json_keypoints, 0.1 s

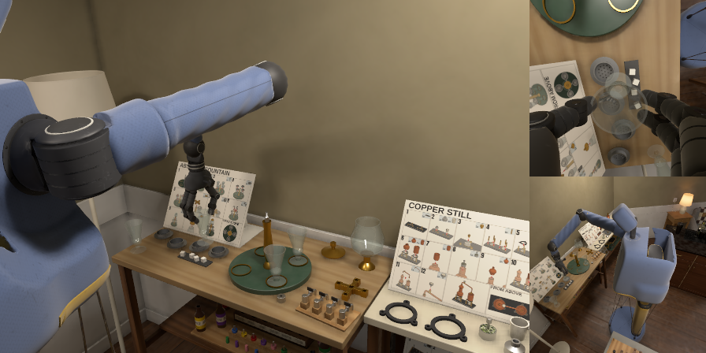R 786 -56 183, 0 0 -100, -91 42 0, 57, tips 0 -40 176, 15 39 178, -15 40 178. Base. Camera -540 -864 891, 87 36 -35, 36 -93 -6
{"arm": {"points": [786.0, -56.3, 303.3, 821.2, -72.7, 183.4, 751.3, -40.3, 183.1], "thumb": [0.0, -40.2, 176.3], "index": [15.2, 39.2, 177.9], "middle": [-15.2, 39.6, 178.2]}, "base": [0.0, 0.0, 0.000]}

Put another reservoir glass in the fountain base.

{"arm": {"points": [804.4, -114.4, 306.0, 832.1, -127.8, 185.9, 775.6, -101.5, 186.1], "thumb": [0.0, -28.5, 173.8], "index": [15.2, 30.1, 176.2], "middle": [-15.2, 29.4, 176.3]}}
